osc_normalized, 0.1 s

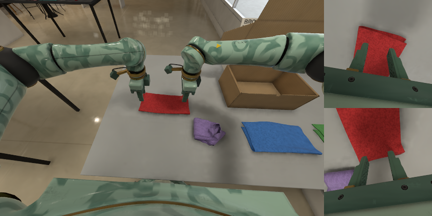R 513 -84 81, 3 0 -100, 100 0 3, 38. L 509 117 79, 1 0 -100, 100 -1 1, 38. Base. Head 3 56. Camera 173 4 476, 56 3 -83, 5 -100 0

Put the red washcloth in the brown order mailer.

[-0.012, 0.000, 0.002, 0.000, 0.000, 0.000, 0.30, -0.009, 0.006, 0.001, 0.000, 0.000, 0.000, 0.30, 0.000, 0.000, 0.000, 0.000, 0.000]
